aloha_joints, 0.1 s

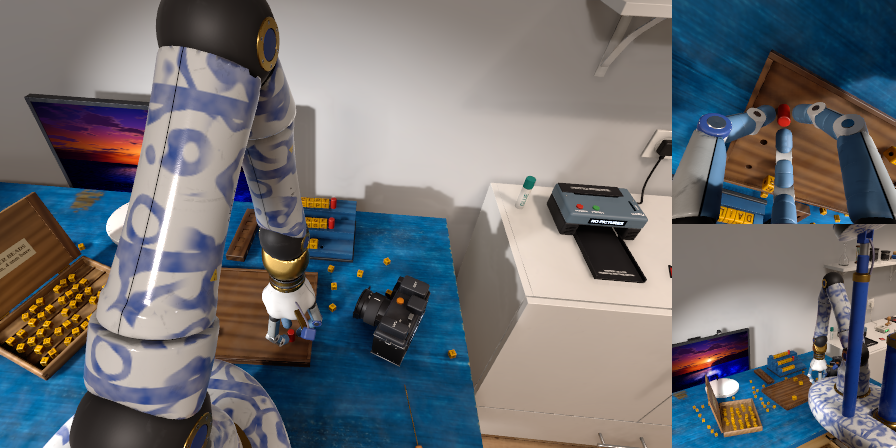R joints 13 33 -1 137 3 10 -106, 358 -71 45, 0 0 -100, 0 100 0, 21, tips 0 -18 146, 16 9 147, -16 9 147. Torso joints 589. Base. Camera -78 -167 731, 73 3 -68, 7 -100 3
[0.226, 0.585, -0.011, 2.387, 0.054, 0.174, -1.857, 0.14, 0.000, -0.018, 0.146, 0.016, 0.009, 0.147, -0.016, 0.009, 0.147, 0.589, 0.000, 0.000, 0.000]

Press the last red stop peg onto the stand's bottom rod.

[0.226, 0.584, -0.011, 2.387, 0.053, 0.173, -1.857, 0.10, 0.000, -0.014, 0.147, 0.011, 0.006, 0.147, -0.011, 0.006, 0.147, 0.589, 0.000, 0.000, 0.000]
